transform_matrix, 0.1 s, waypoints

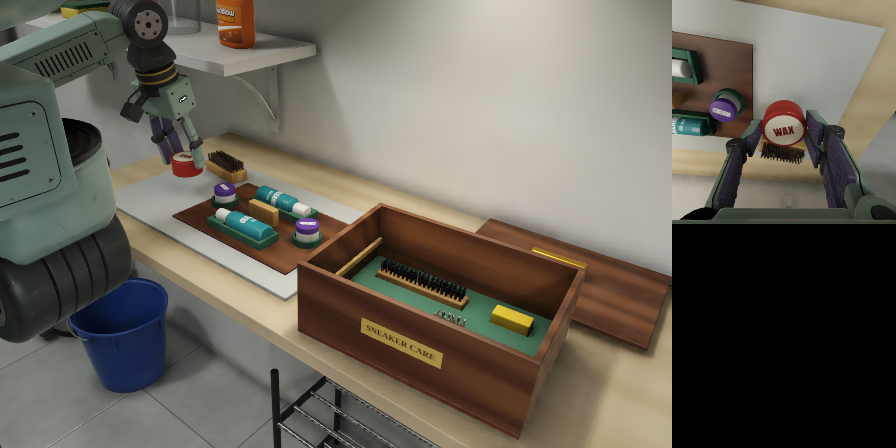R 620 329 86, 24 3 -97, -13 99 0, 54. Base. Camera 72 -437 462, 69 53 -49, 62 -79 3
matrix: -0.961 -0.130 0.244 0.620 -0.125 0.992 0.035 0.329 -0.246 0.003 -0.969 0.086; gripper: 0.054
base: 0.000 0.000 0.000

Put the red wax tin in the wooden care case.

matrix: -0.967 -0.029 0.252 0.597 -0.028 1.000 0.006 0.267 -0.252 -0.001 -0.968 0.112; gripper: 0.045
base: 0.000 0.000 0.001
